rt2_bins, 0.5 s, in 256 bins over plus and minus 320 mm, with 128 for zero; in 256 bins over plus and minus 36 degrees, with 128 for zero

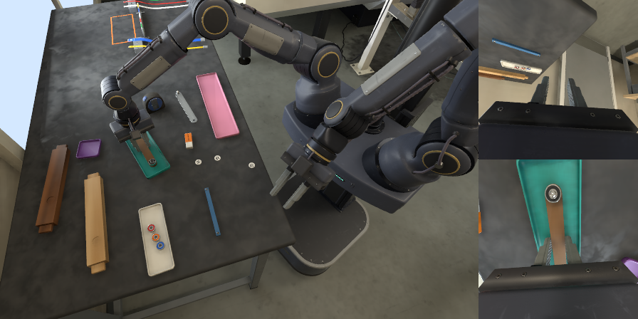R 583 -423 19, 0 0 -100, 100 -8 0, 24. L 413 35 152, 72 3 -69, -4 100 0, 33. Base. Camera 663 187 714, -35 -44 -83, -78 62 0

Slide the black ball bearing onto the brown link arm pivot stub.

0 128 128 128 128 128 128 164 128 128 128 128 128 128 178 128 128 128
